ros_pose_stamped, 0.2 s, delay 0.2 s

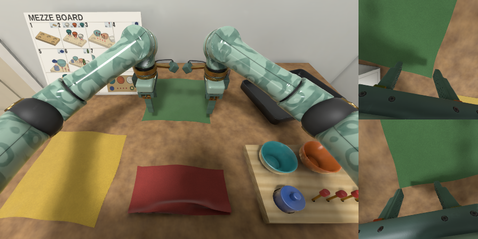R 579 -107 57, 2 -1 -100, 100 -3 2, 66. L 585 99 57, 2 -1 -100, -100 3 -2, 66. Base. Head 0 52. Camera 198 0 440, 62 0 -78, 0 -100 0
right_pose: {position: {x: 0.5787, y: -0.1072, z: 0.0572}, orientation: {x: 0.716, y: 0.698, z: 0.006, w: 0.011}}
right_gripper: {position: 0.0658}
left_pose: {position: {x: 0.5852, y: 0.0988, z: 0.0574}, orientation: {x: -0.696, y: 0.718, z: -0.010, w: 0.005}}
left_gripper: {position: 0.0662}
base: {forward: 0.0000, left: 0.0000, turn_left: 0.000}
head: {pan: 0.001, tilt: 0.901}

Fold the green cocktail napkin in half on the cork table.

right_pose: {position: {x: 0.6351, y: -0.1057, z: 0.0531}, orientation: {x: 0.720, y: 0.694, z: -0.001, w: 0.004}}
left_pose: {position: {x: 0.6450, y: 0.0970, z: 0.0529}, orientation: {x: -0.689, y: 0.725, z: -0.002, w: -0.004}}
base: {forward: 0.0002, left: 0.0000, turn_left: 0.000}
